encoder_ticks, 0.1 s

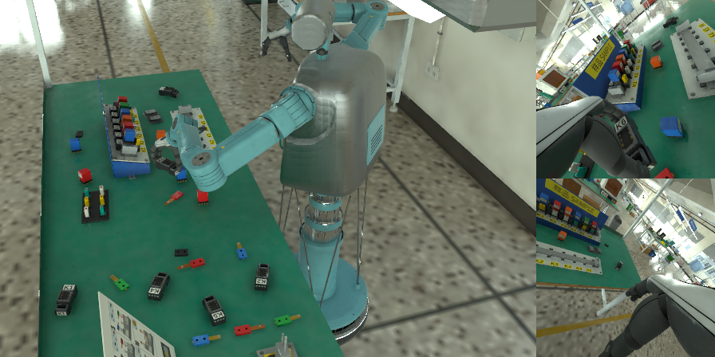R joints 41 102 -27 130 80 -60 40, 407 -390 1076, 0 0 -100, 100 0 0, 96, tips 15 -12 123, 21 106 124, 4 106 125. L joints 56 63 -62 116 43 -63 49, 497 281 904, -1 0 -100, -99 11 1, 82, tips 14 1 124, 21 -95 125, 5 -96 125. Torso joints 310. Base. Camera -489 1534 1993, 35 -73 -59, -89 -45 3
2518,3211,1745,3531,2958,1367,2508,96,15,-12,123,21,106,124,4,106,125,2686,2768,1340,3370,2542,1334,2607,82,14,1,124,21,-95,125,5,-96,125,310,0,0,2048

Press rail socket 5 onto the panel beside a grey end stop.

2519,3214,1743,3531,2960,1370,2507,96,15,-12,123,21,106,124,4,106,125,2712,2603,1323,3369,2412,1120,2813,67,14,-24,124,21,-78,126,5,-86,125,310,0,0,2048
